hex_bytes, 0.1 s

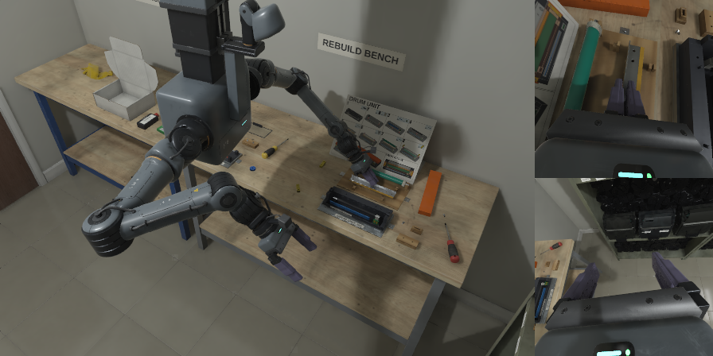R 78 893 662, 70 64 -32, -42 0 -91, 94. L 452 1279 1376, 59 70 -40, -55 0 -83, 9. Base. Camera 1316, -1 67 74, 100 2 0

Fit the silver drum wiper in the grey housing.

8008008008008008000008017FB806800800800FFF800800800
